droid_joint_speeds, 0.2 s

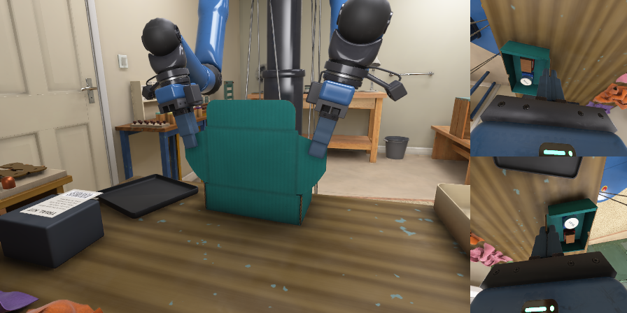R joints -5 22 90 15 -109 -73, 555 -126 160, 2 25 -97, -99 12 1, 6. L joints -1 29 78 17 -109 -90, 587 139 161, -4 -26 -96, 99 -11 -1, 2. Torso joints 711. Base. Camera 1119 135 288, -93 -27 -26, -27 96 -2

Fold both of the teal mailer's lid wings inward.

[-0.02, -0.12, 0.20, -0.03, 0.06, 0.50, 0.99, 0.00, -0.15, 0.25, 0.00, 0.04, 0.50, 1.00, 0.000, 0.000, 0.000, 0.00]
